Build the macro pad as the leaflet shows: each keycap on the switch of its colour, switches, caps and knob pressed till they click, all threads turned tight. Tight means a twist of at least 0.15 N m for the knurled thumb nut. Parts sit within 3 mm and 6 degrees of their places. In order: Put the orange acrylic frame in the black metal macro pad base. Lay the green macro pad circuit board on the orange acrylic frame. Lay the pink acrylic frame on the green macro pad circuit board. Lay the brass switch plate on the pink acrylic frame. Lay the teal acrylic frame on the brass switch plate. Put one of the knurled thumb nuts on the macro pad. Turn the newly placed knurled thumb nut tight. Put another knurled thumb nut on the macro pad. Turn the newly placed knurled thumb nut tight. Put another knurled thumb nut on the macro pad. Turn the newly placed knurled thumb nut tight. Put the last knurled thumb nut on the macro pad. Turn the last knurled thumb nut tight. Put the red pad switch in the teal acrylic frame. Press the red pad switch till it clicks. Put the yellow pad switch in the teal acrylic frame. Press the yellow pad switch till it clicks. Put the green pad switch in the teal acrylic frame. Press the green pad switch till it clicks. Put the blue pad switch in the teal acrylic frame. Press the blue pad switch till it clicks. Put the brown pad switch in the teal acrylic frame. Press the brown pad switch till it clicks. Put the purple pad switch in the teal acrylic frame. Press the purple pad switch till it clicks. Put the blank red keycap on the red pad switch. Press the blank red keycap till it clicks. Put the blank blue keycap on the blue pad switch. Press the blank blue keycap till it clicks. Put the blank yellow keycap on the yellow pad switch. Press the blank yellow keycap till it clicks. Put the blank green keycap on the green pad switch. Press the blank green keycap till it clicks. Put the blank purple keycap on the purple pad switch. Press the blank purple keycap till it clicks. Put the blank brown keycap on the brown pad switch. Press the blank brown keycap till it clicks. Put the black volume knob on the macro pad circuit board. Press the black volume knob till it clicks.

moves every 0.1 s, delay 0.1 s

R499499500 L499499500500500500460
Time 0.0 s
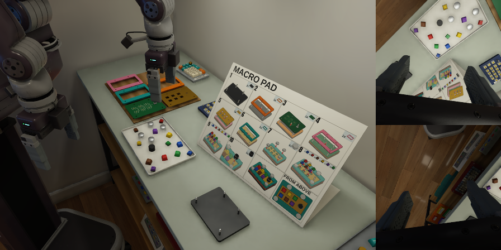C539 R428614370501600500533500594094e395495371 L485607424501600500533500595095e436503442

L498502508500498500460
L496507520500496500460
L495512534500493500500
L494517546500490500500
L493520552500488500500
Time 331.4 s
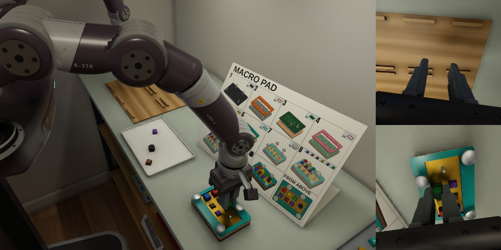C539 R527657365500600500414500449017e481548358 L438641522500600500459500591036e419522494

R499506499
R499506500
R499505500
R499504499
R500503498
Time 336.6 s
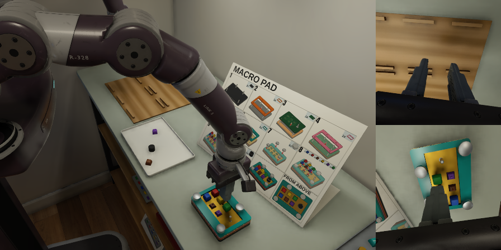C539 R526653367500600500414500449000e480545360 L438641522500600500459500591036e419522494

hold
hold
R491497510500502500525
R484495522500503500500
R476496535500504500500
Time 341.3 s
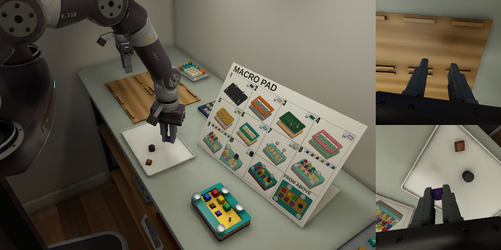C539 R490653417500600501405499531017e462537391 L438642522500600500459500591036e419522494

R528499447499519499500
R528500447499519499500
R528500447499519500500
R528500447500518500500
R529500447500518499500
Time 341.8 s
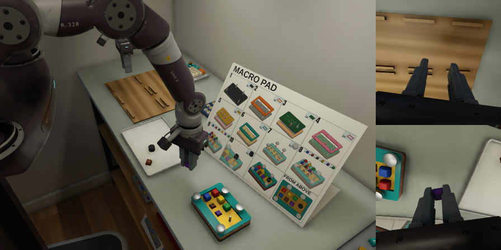C539 R505653389499600501422499562017e472537373 L438641522500600500459500591036e419522494

R529500447499519499500
R528500448499519500500
R526501452499517500500
R517508466499512499500
R508515483499507499500
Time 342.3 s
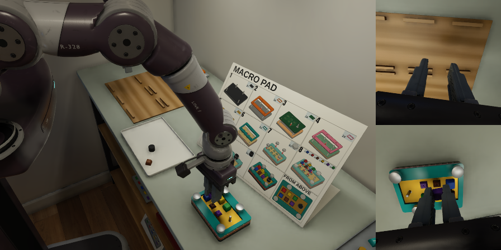C539 R520653363499600501446499584017e479542357 L438641522500600500459500591036e419522494

R503511494
R500504498500501500500
hold
hold
R499502500
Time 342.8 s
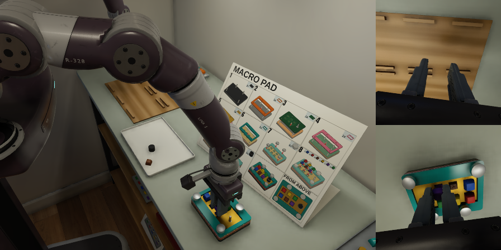C539 R521657360500600500450499586017e479545356 L438641522500600500459500591036e419522494

R499505500
R499505500
R499504500
R500504499
R500503498
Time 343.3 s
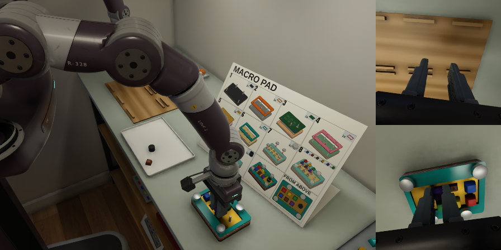C539 R521660361500600500450499586017e480547356 L438641522500600500459500591036e419522494

R500501499
R500500500
hold
R499500500
hold
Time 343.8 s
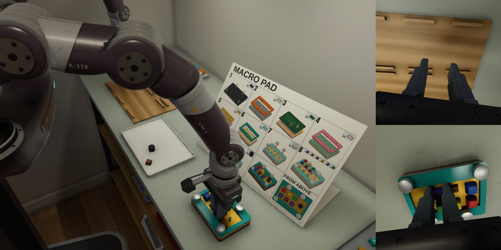C539 R521661361500600500450499586017e480548356 L438641522500600500459500591036e419523494

R498500500
R498499499
R498499498
R499500498
R500500498
R500499499
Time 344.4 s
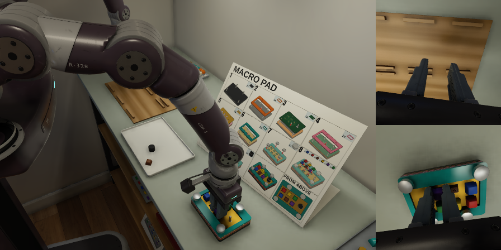C539 R521661361500600501450499586017e480548356 L438641522500600500459500591036e419522494

hold
R499499500
hold
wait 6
R499500500500500500510
R499500500500500500504
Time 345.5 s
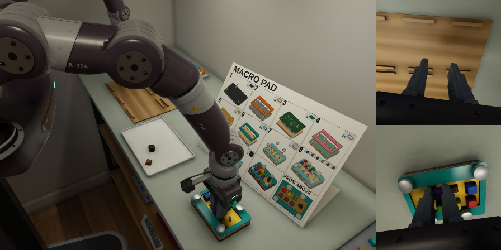C539 R521661361500600500450499586027e480548356 L438641522500600500459500591036e419522494

R499497499
R499494499
R499492499
R499490499
R499491499
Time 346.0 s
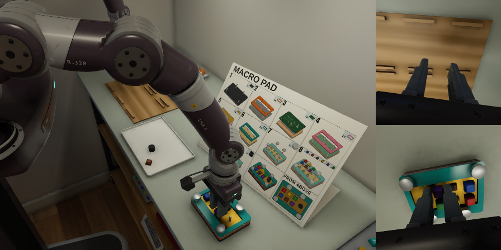C539 R521658361500600500450500586021e479545356 L438641522500600500459500591036e419522494

R499495499
hold
hold
hold
R499499500500500499479
hold
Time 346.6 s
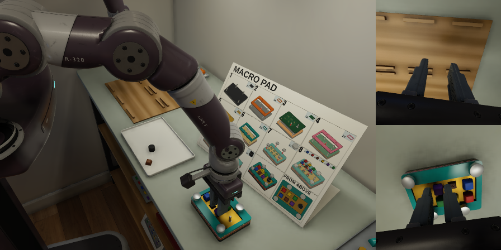C539 R521657361500600500450500586016e479544356 L438641522500600500459500591036e419522494

R499499499500500500500
hold
R500502499
R500507499
R499510499
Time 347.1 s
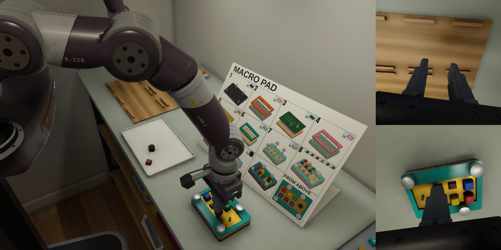C539 R522658361500600500450500586000e480545356 L438641522500600500459500591036e419522494

R499510499
R499510499
R499513499
R499513499
hold
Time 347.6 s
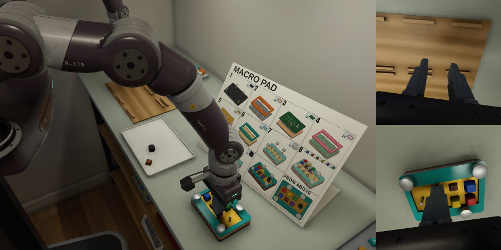C539 R522659361501600500450500586000e480547356 L438641522500600500459500591036e419523494

R499509499
R499500499
R501491501
R506482504
R506481504
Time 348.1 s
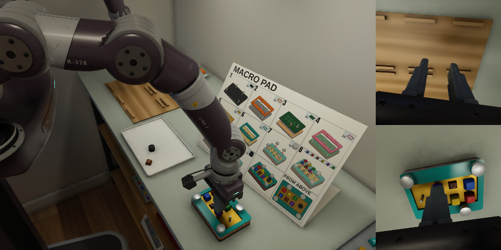C539 R523656362500600500450500586000e479544357 L439642522500600500459500591036e419523494

hold
R500497500
hold
hold
hold
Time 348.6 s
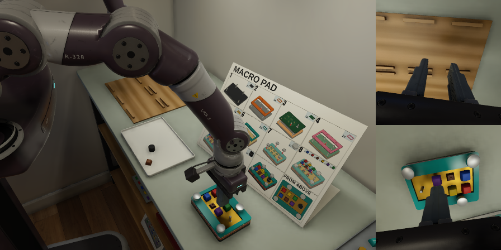C539 R524653362500600500450500586000e479543357 L438641522500600500459500591036e419522494

R489497507500503500525
R478495518500508500500
R468496528499513500500
R459498536499516500500
R455499540500517500500
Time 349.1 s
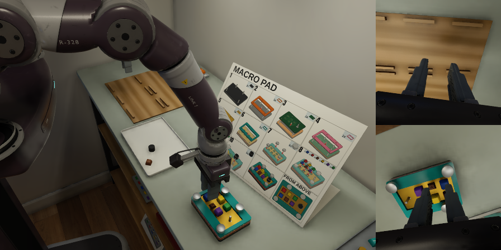C539 R511652374500600499466501594025e474536365 L438641522500600500459500591036e419522494

R454500540500517500500
R454500540500517500500
R453500540501518500500
R453499540501518501500
R455500539501518501500
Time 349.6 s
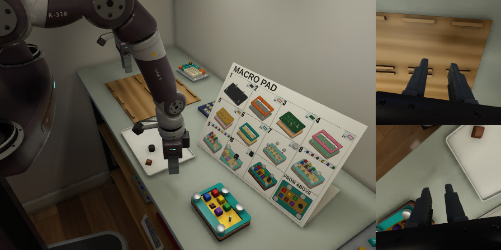C539 R486652397501600499498501600025e462531382 L438641522500600500459500591036e419522494

R458506537501518500500
R462513533500517500500
R474519522500512501500
R487521510501507501500
R495515503
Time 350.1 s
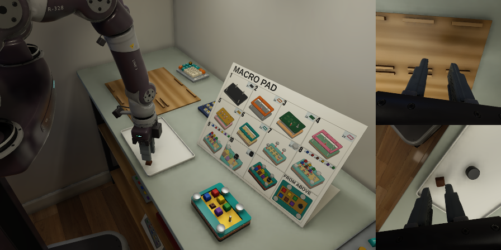C539 R470660411500600499523501597025e454537396 L438642522500600500459500591036e419522494

R499505500501501500500
hold
hold
R499505499
R500510500501499500500
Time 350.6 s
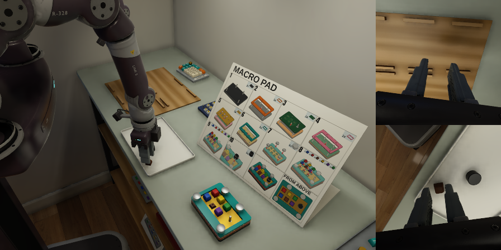C539 R469662411500600499524501597025e454539396 L438641522500600500459500591036e419522494

R501508502
R501504504
R500501505
R500499506
R501498506
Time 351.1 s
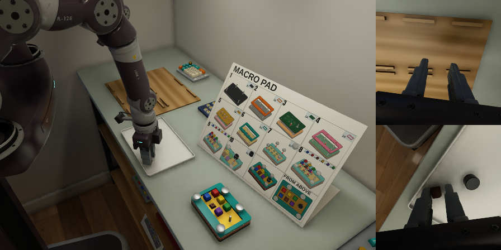C539 R470665414500600500524500597025e454542398 L438641522500600500459500591036e419522494

R501497504
R500492500
R499488496
R498491495
hold
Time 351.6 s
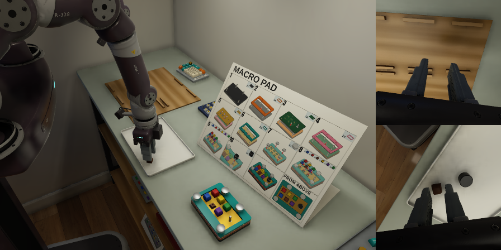C539 R470661415500600500524500597025e454539397 L438641522500600500459500591036e419522494

hold
hold
hold
hold
R499505498
R499511498
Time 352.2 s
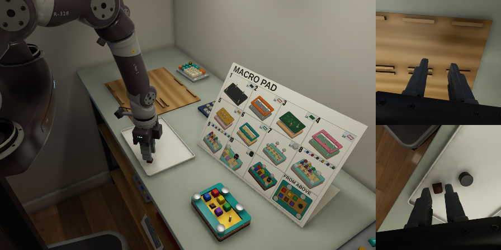C539 R470662415500600500524500597025e454539397 L438641522500600500459500591036e419522494

R500512498
R500510499
R499506499
hold
hold
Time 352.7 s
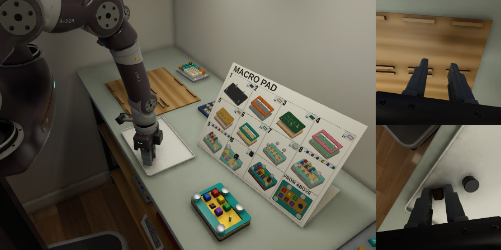C539 R470667414500600500524500597025e455544398 L438642522500600500459500591036e419522494

hold
R500499499500499500488
hold
R500499499500500500500
hold
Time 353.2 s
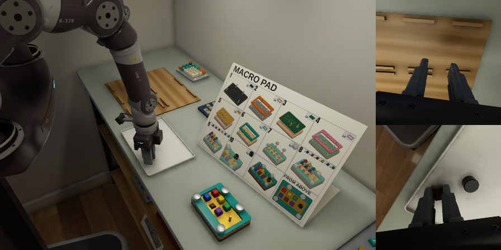C539 R470667414500600500523500597017e455544398 L438641522500600500459500591036e419522494

R500492498500501500500
R502478496500503500500
R510469488500508500500
R521466477500515500500
R532473467500519500500
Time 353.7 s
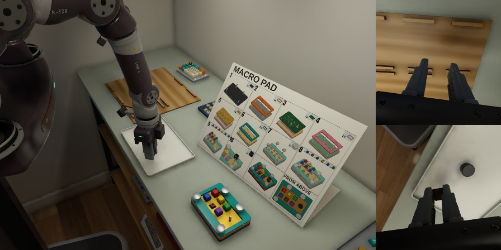C539 R475655409500600501535499594017e456533392 L438642522500600500459500591036e419522494

R539487459499519500500
R543498456499519500500
R544500455499520500500
R543500454499520499500
R544499454499519499500
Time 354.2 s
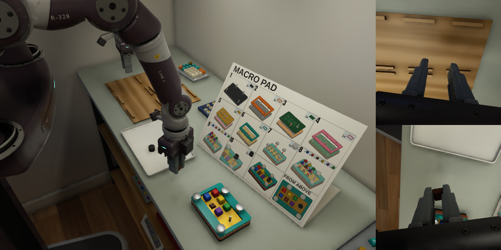C539 R498652387499600501566500575017e469533374 L438642522500600500459500591036e419523494

R543499455499519499500
R543500456499519499500
R534505464499516499500
R521514478500511499500
R509515490500505499500
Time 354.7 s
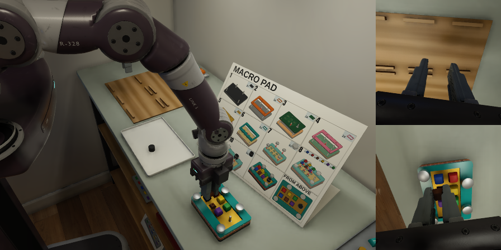C539 R518655368500600500585500552017e477541361 L438641521500600500459500591036e419522494

R502508496
hold
R499499499500501500500
hold
hold
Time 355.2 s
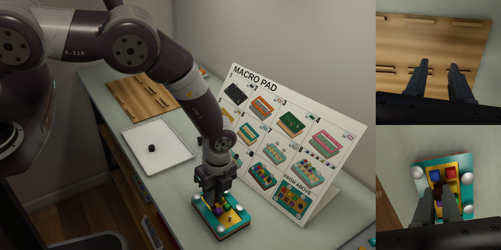C539 R518657367500600500586500551017e478543360 L438641522500600500459500591036e419522494

R499503499
R498506499
R498507499
R499505499
R500504499
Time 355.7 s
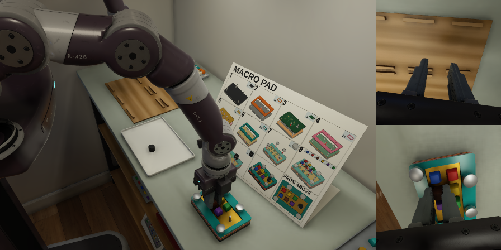C539 R518660367500600500586500551017e479545360 L438641522500600500459500591036e419522494

R500503499
R501502499
hold
R500501500
hold
